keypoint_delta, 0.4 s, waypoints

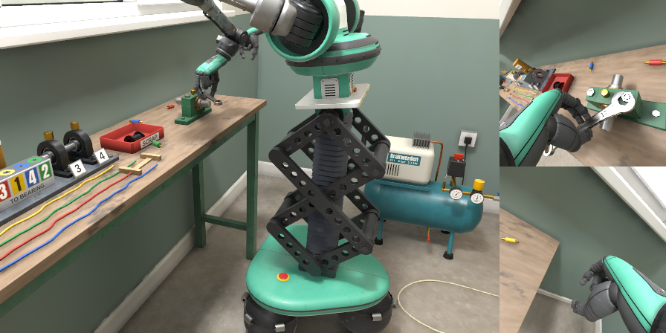R -5 262 1772, -5 100 3, -85 -6 52, 17, tips 15 24 125, 15 69 125, 6 44 75, -10 40 66, -21 39 60. L -142 332 1368, 1 100 0, 90 -1 43, 12, tips 16 -32 124, 24 -59 125, 7 -59 125, -10 -43 56, -22 -42 51. Base. Camera 1227, 0 40 92, 100 -1 0

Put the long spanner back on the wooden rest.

R500500500497500502504500497t500500499i500500500m500500500r500500500l500500500 L509499491488501496511501506t501481494i498508497m499507497r500501501l500500500 B500500500
